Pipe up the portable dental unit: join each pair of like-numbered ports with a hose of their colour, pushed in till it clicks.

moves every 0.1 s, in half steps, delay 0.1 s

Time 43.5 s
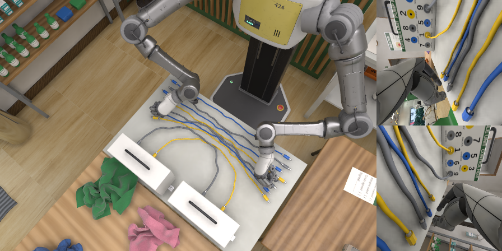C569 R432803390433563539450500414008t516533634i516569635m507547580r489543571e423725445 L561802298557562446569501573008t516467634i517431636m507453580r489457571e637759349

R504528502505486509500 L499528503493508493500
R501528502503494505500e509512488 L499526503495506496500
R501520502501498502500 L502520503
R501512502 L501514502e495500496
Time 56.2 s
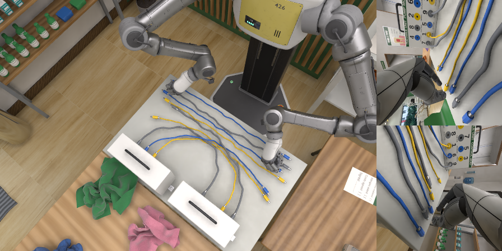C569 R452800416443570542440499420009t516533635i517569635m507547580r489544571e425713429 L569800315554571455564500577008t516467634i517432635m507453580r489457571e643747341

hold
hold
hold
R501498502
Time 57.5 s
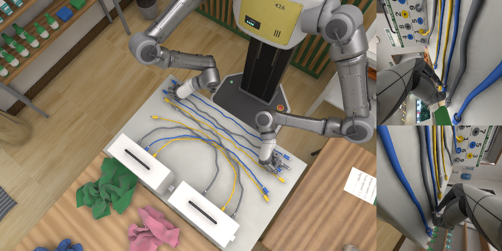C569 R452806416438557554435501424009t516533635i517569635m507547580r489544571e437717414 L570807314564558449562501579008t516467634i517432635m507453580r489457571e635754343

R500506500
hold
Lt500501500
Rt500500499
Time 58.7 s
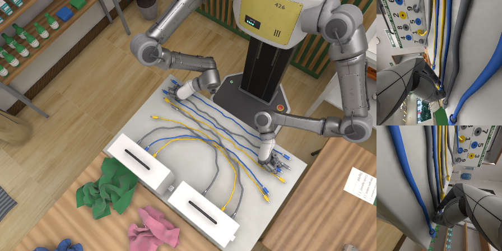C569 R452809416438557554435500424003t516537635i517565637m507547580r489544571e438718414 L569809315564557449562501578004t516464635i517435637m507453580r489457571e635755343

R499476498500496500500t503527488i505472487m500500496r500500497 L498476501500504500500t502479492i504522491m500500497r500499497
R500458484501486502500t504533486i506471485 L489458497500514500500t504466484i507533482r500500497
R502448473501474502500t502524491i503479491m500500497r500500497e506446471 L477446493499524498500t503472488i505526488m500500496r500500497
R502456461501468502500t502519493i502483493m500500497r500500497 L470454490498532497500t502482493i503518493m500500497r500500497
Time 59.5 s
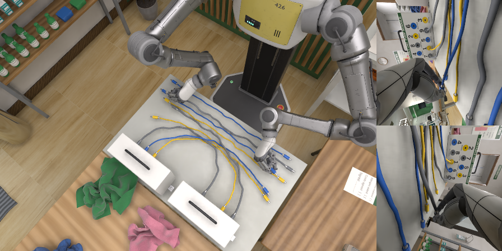C569 R452798405425555536457501410001t516538634i518563636m507548574r489544566e441705406 L562797311550555433580499560001t516462634i518437636m507453575r489456566e637745336

R499492440500462500500t504531486i506470485m500500497r500501497e490478506 L454490481500538500500t504467485i506531484m500500497r500499497e504460476
R497492438499462498500t505534484i507467483m500500497e478484518 L453492480501538502500t504464483i507534482m500500497r500499497e503460477
R496494437499462498500t505537482i507463480m500500497r500501498e474484523 L450492479501538502500t505463481i508536480m500500497
R495494435499460498500t505537482m500501498e474480523 L450494479501538502500t505463482m500499497r500499498
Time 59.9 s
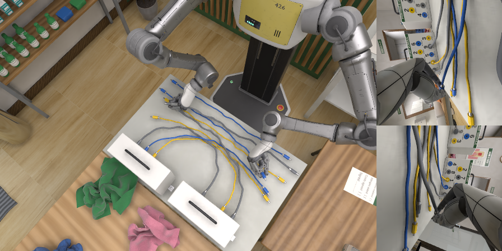C569 R452795391417554514484501401001t517539634i518563636m507548571r489545562e440700405 L551796306531554422593499536001t516462634i517438636m507452571r489455563e638736331

R494494433499460498500t505537482r500502499e476476522 L450494479503538501500t505463482r500499499
R496496432501462497500t505537482e476474522 L449494477503538501500t505463482
R495496430500462496500t505537482m500500499e472484531 L448492476503538501500t505463482
R495496430498460497500t505537482e466488540 L449494475503538501500t505463482
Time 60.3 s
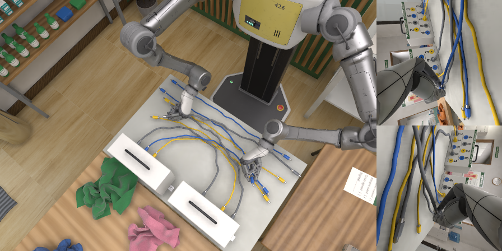C569 R451794373417555488515502401001t517539634i517563636m507549568r489547560e436696409 L538794301506555417600499506001t517462634i517438636m507451568r489454560e637729326

R493496431498460497500t505537482e464494545 L448496476503538501500t505463482
R492498430498460497500t505537482e468496543 L445498475501538502500t505463482
R491500428500460496500t505537482e470506544 L445500475502538503500t505463482
R491502428500462496500t505537482e472514545 L444500473504538502500t505463482
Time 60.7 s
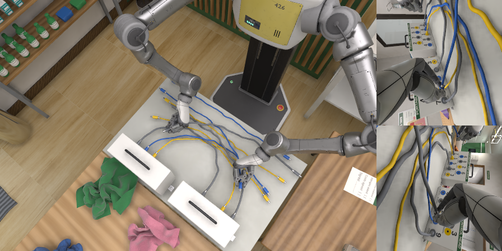C569 R451794357424556465543502410001t517539634i517563636m507549567r489547560e429694417 L526794295483556419598499479001t517462634i517438636m507451568r489454560e635724323

R491504428500462496500t505536482e475522543 L446504472503538501500t505463482
R488510427498460497500t505536482e480534540 L443508472502538499500t505463482
R488516430498460497500t505536482e485548540 L445516471502538499500t505463482
R484522439501466497500t505536482e496552521 L450522472503532501500t505463482
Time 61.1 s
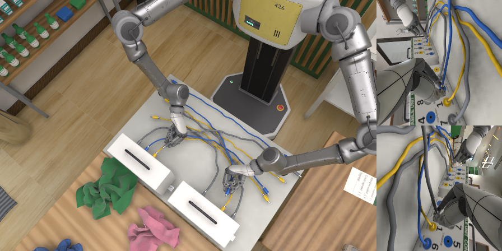C569 R450796340438556446566501425001t517539634i517563636m507549567r489547560e424698425 L513795289461557427588500453001t517462634i517438636m507451568r489454560e631729324

R484528451501472497500t505536482e504546507 L462528476503526501500t505463482e450592545
R487520468499484498500t505536482e507534500 L475518485501516502500t505463482e457556529
R491508485t505536482 L488506491t505463482e472524512
R497496495t504534484i507465482 Lt504469486i506530485m500500499
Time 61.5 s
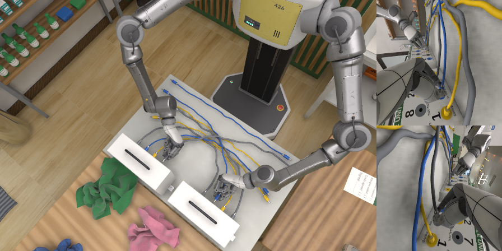C569 R448801329450557435580501440000t517539634i517563636m507549567r489547560e424707427 L503801284448558437577500437001t517462634i517438636m507451568r489454560e623746332

Rt503526489i505473488r500500499 L499498503t502477491i504523490m500499498r500499499
Rt502518493i503480492m500501499 Lt502482494i503517493
Rt502517494i503482493m500500499 Lt501482494
Rt502517494 Lt502483494i498518492m500501501
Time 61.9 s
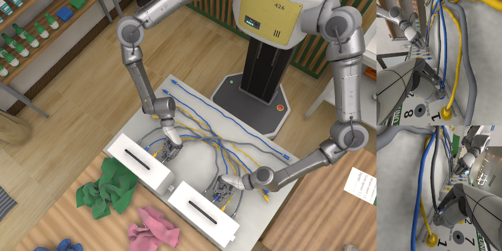C569 R447801328450557434580500440001t517539634i517563636m507549567r489547560e425707427 L503801284448557437577501436001t517462634i522437636m507451567r489453560e622747333

Rt502517494m500500501
hold
hold
R497498499 L497498499
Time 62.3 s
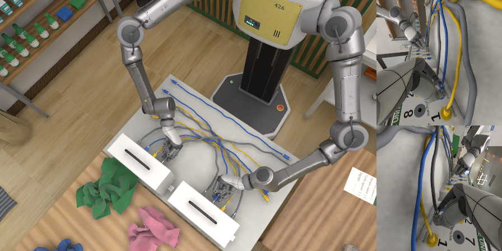C569 R447801328450557435580500440002t517539634i517564636m507549567r489547559e425707427 L503801284448557437577501437002t517462634i518437636m507452567r489453559e622747333

R493500497 L492498495
R494500494 L490498495
R498498492500498500500 L488498496
R498496492 L491496496
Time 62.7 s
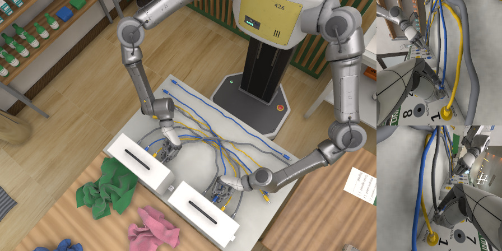C569 R446801327450557435580500440002t517539634i517564636m507549568r489547559e425708427 L501801283448558437577501436002t517462634i518437636m507452567r489453559e620747332

R497496495 L495496496
R497496495 L494496494t503479492i503521491r500501501
R494496494 L492496491t504475490i504525489
Rt502520493i504477491r500500501 Lt504472488i504529487
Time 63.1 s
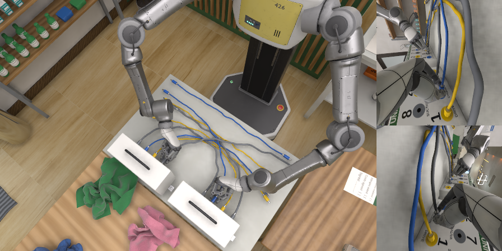C569 R445801325451557434580500440001t517539634i517564636m507549568r489547559e425708427 L500801282448558437577501436001t517462634i518437636m507452567r489453559e618747332

R495498496t503524491i505474489 Lt505469486i506532485
Rt504527488i506470486 Lt505465483i507535482
Rt504531486i507467483 Lt505464482i506537480
Rt505535483i508462480 Lt505465483i507537480
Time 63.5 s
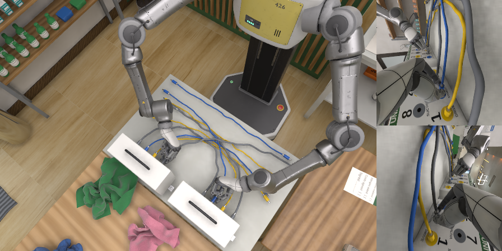C569 R445801325451557434580500440001t517539634i517564636m507549568r489547560e425708427 L500801282448558437577501436000t517461634i518437636m507452567r489454560e618747332

Rt505535483 L492496491t505465483
Rt505535483 L491496489t505465483
Rt505535483 Lt505465483
Rt505535483 Lt504465483
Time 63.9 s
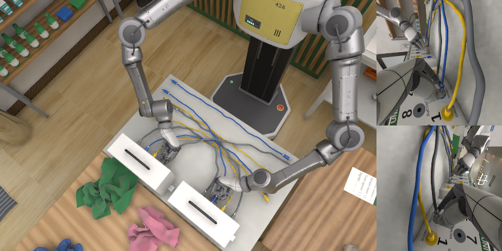C569 R445801325451557434580500440000t517540634i517564636m507549568r489547560e425708426 L500801282448558437577501436000t517461634i518437636m507452567r489454560e618747332

Rt505534483i508462479 Lt504465483
Rt504534483 Lt504465483
Rt504534483 Lt504465483
R495498496t504534483 Lt504465483
R494496494t504534483 Lt504465483
R492496495t504534483 Lt504465483
Rt504534483 Lt504465483
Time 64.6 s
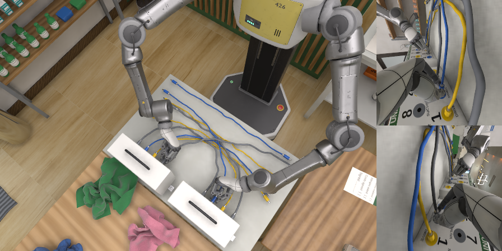C569 R445801325451557434580500440000t517540634i517564636m507549568r489547560e425708426 L500801282448558437577501436000t517461634i518437636m507452567r489454560e618747332

Rt504534484 Lt504465483
Rt504534484 Lt504465483
Rt504534483 Lt504465483
Rt504534483 L497498495t504465483
Rt504534483 L503498505t504465483
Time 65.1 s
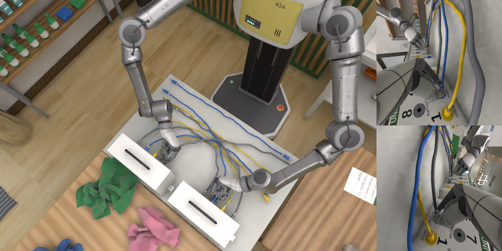C569 R445801325451557434580500440000t517540634i517564636m507549568r489547560e425708426 L500801282448558438577501436000t517461634i518437636m507452567r489454560e618747332

Rt504534483 L508500509t504465483
R496496498t504534483 L511498510t504466483i507535481
Rt504534483 L510496508t503473489i505528487r500499499
Rt504534484 Lt502481493i504521492m500499499
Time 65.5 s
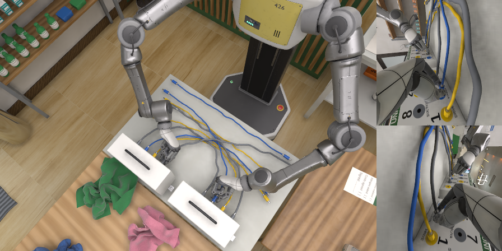C569 R444801324451557434580500440000t517540634i517564636m507549568r489547560e425708427 L501801283448558437577501437000t517461634i517437636m507452567r489454560e620747332

Rt504534484 L500500504t501483494i503518493
Rt504534484 Lt501483494
Rt504534483 Lt502483494i501519493m500500501
Rt504534483 Lt502482494r500500501
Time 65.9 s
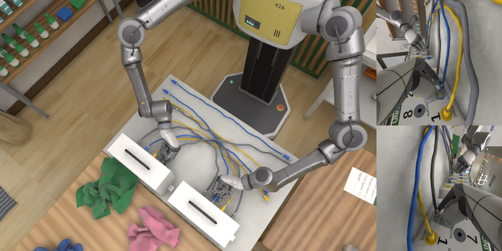C569 R445801324451557434580500440000t517540634i517564636m507549568r489547560e425708427 L502801283448557437577501437002t517462634i518437636m507451566r489453559e621747332

Rt504534483 Lt502482494
Rt504534484 L499496498t502482494
Rt504534484 L497496495t502482494
Rt504534484 L492496495t502482494
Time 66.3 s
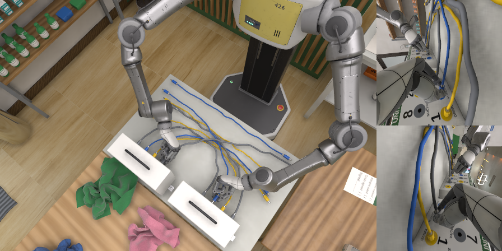C569 R445801324451557434580500440000t517540634i517564636m507549568r489547560e425708427 L502801283448557437577501437002t517462634i518437636m507451567r489453560e621747332

Rt504534484 L491498496t502482494
Rt504534484 L492498495t502482494
Rt504534484 L495498496
Rt504534484 L495496496
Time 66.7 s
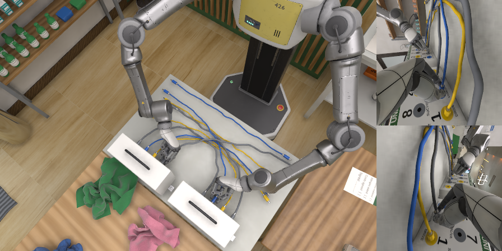C569 R445801324451557434580500440000t517540634i517564636m507549568r489547560e425708427 L500801282448557437577501437002t517462634i518437636m507451567r489453560e619747332

Rt504534484 L494498494t502481493i502520492
Rt504534484 L494498494t503477491i503524490
Rt504534484 Lt504473489i504527488
Rt504534484 Lt504470487i506531485
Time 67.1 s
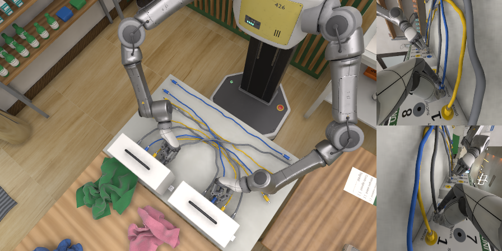C569 R445801324451557434580500440000t517540634i517564636m507549568r489547560e425708426 L500801281448558437577501436002t517461634i517437636m507451567r489453560e618747332

Rt504534484 Lt505467485i507534483
Rt504534484 Lt505464482i507537480
R493496497t504534484 L495498491t505464482
R490496495t504534484 L492498486t505464482
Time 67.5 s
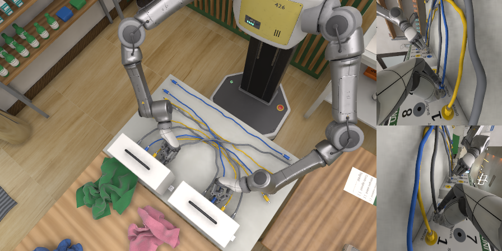C569 R445801324451557434580500440000t517540634i517564636m507549568r489547560e425708426 L500800281448558437577501436001t517461634i517437636m507451567r489453560e618747332

R485496491t504534484 L488498484t505465482
R482498485500502500500t504533484 L487498482t505465483
R481498484t504533484 L486498481t505465483
R481496484t504535483i507462480 L486498478t504465483
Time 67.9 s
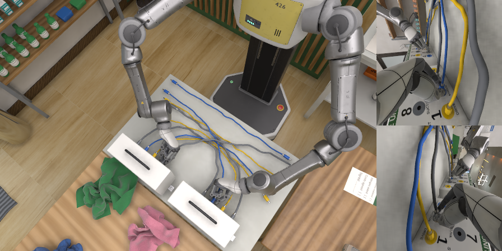C569 R444801324451557434581500441000t517540634i517564636m507549568r489547560e426708426 L499800280448558437577501436000t517460634i518436636m507451568r489453560e616747332

R481498484t504535483 L485498479t504465483
R481498481t504535483 L484498482t504465483
R486500485t504534483 L487500487t504465483
R486502485t504534483 L486502485t504465483
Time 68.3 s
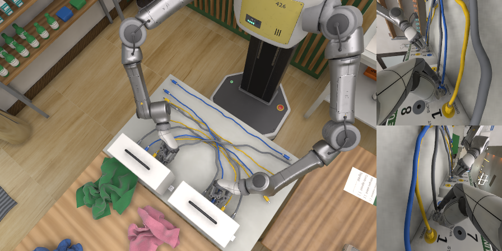C569 R443800323451558435580500440000t517540634i518564636m507549568r489547560e426708426 L498800279448558438577501436000t517460634i518437636m507451568r489453560e614747332

Rt504535483 L487502482t504465483
R484500486t504535483 L487500482t504465483
R490500495t504535483 L492500491t504465483
R498500504t504534483 L501500502t504465483
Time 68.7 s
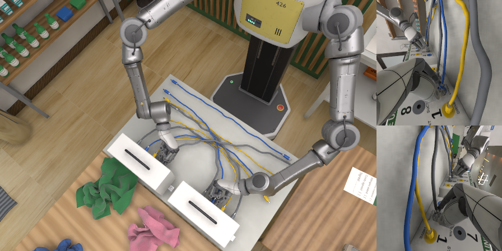C569 R443800323451558435580500440000t517540634i518564636m507549568r489547560e426709425 L498800279448558438577501436000t517460634i518437636m507451568r489453560e614747332

R500500504t504534483 L502500503t504465483
Rt504534482i507462479 Lt504465483
Rt504535482 Lt505465483
R498500504t504535482 Lt505465482
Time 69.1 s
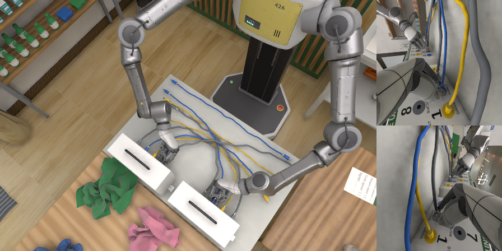C569 R443800323451558435580500440000t517540634i518564636m507549568r489547560e425708427 L498800279448558437577501436001t517461634i518437636m507451568r489453560e616747331

Rt503530486i506467484e503498493 Lt504469486i506532484
Rt501513495i502485495 L501500502t501486496i502514495
R500498504t500499500i501500500 L502498503t500501500i501500500
R505492511i500501500 L508492509i501499500
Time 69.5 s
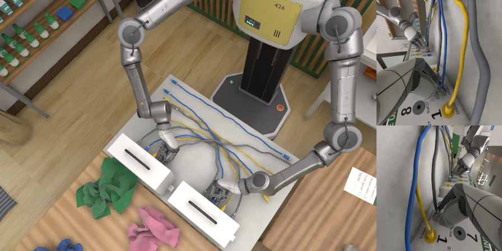C569 R443800323451557435580500440001t517540634i517565636m507549568r489547560e425708426 L499800279448557437577501436002t517461634i517436636m507451568r489453560e616747332

R511484522 L515484517
R523470538500506500500t500499500i500499499 L529470529500492500500t500501500i500500499
R527458552499516498500t500497500i500500499e487462510 L542460535502482499500t500502500i500499500
R517464555500524496500t499495500i499503499m500500502r500499502e492462502 L544464530504474500500t499505500i499496500m500500502r500501502
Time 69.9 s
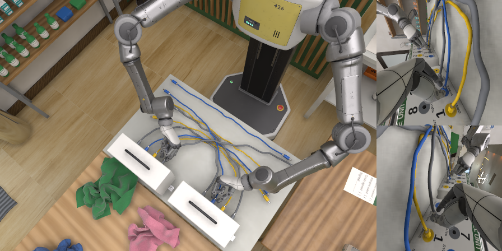C569 R445798327450558436579500439002t517539634i517567636m507549568r489547560e423705429 L502798282450558436579500438003t517462634i518435636m507451568r489453560e622743330

R500480547501530495500i499503500m500499503r500498506e495476503 L538476517505468501500m500501504r500502505
R489492544502534496500t499496501m500498508r500497507 L538488505505464501500m500502508r500501505
R484496547502534496500m500499505r500498507e494504513 L541494498506462499500m500501505r500501506
R485496552502534496500i500499500m499499507r500499505e491516527 L548496499506462499500i499501499m500501507r500501505e491440477
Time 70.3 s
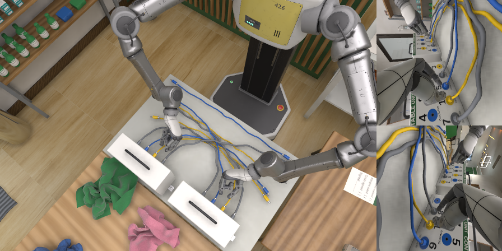C569 R446793338440560448565498424008t516534634i516569636m507548571r489545565e422698430 L511792286465560428591503458009t516467634i517431636m507452572r489454564e627722320

R486496553501534495500m499500506r500500504 L549496500506462499500m500500505r500502505
R484498554500534496500m500499504r500500502 L551498499503462498500m500501504
R485498552501532497500m500500502 L549500500505464497500m499500502r500501502
R484500554502534496500m500500501 L551500499506462499500
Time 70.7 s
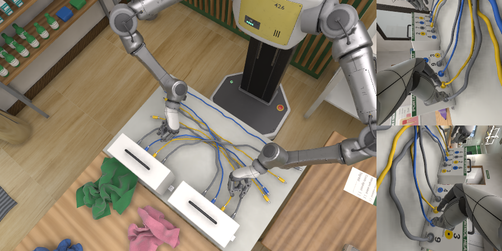C569 R441792351431564467541497409009t516533635i516569636m507547579r489544571e419701436 L524792285489564424599503488008t516467634i516432635m507453579r489456571e628713317

R482500555502534496500e497508511 L550502498504462500500
R482504555502534496500e497510511 L548504499503462498500m500500501
R483506553502534496500e497512511 L548504499503462498500
R483510553501534495500e498516513 L548508499504462500500e496508500
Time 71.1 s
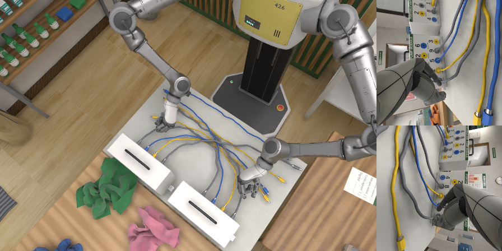C569 R437793363427567486517498402009t516533635i517569636m507547580r489544571e418702439 L536793284510567426599503516008t516467634i516432635m507453580r489457571e630712318

R481512554501534495500e498516513 L547512497504462500500
R481518554502534496500 L547516497504462500500
R482522551502532496500 L546522498506462499500
R486524542501528497500 L537524499504470500500
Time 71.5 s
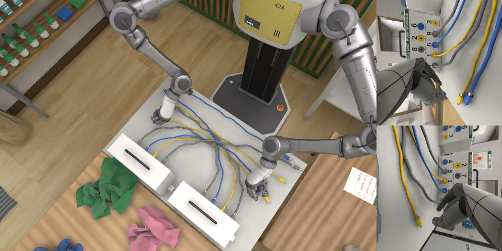C569 R433797375429570505492499400009t516533635i517569636m507547580r489544571e417706443 L547797284530570435590501543008t516467634i516432635m507453580r489457571e630714319

R490518530501520497500 L525520499502478499500
R496512516502510499500 L513512499502488499500
L504502500
hold
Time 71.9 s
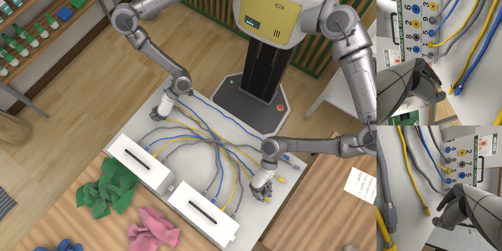C569 R431801381431571514480500402009t516533635i517569636m507547580r489544571e418710445 L553801283539571441584500555008t516467634i516432635m507453580r489457571e630718320

hold
R505502501501500506500 L493502511493500497500
R510510501502500515500 L486506520486500492500
R512520500504498521500 L484514524481500488500
